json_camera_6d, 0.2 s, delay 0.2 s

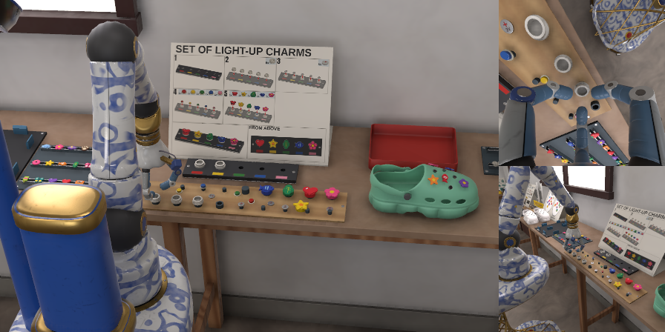R -229 61 2010, 4 82 57, -94 22 -25, 31, tips 0 -23 132, 21 11 133, -20 12 132. Base. Camera 1236, -4 -81 -58
{"arm": {"position": [-0.229, 0.061, 2.010], "rotation": [0.328, 0.527, -0.784, -0.944, 0.216, -0.249], "gripper": 0.031, "thumb": [0.000, -0.023, 0.132], "index": [0.021, 0.011, 0.133], "middle": [-0.020, 0.012, 0.132]}, "base": [0.000, 0.000, 0.000]}

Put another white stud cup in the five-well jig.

{"arm": {"position": [-0.229, 0.078, 2.022], "rotation": [0.327, 0.528, -0.784, -0.944, 0.216, -0.249], "gripper": 0.031, "thumb": [0.000, -0.023, 0.132], "index": [0.021, 0.012, 0.132], "middle": [-0.021, 0.012, 0.132]}, "base": [0.000, 0.000, 0.000]}
